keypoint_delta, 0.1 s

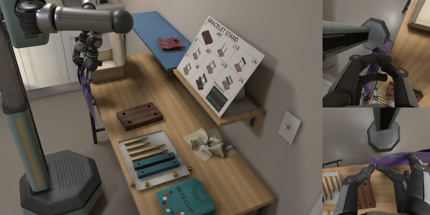R -364 890 1351, -23 96 -12, -35 3 94, 1, tips 0 -12 145, 23 77 145, 0 6 145, -23 77 145. L -444 888 1534, -24 96 -11, 81 26 53, 1, tips 0 9 144, 23 18 115, 0 -9 146, -23 19 115. Base. Camera 1113, 2 61 79, 100 -3 0

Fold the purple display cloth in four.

R500500500499500504502500495t500507497i500500500m500491496r500500500 L500500500496499498504501503t500497499i500500500m500506497r500500500 B500500500
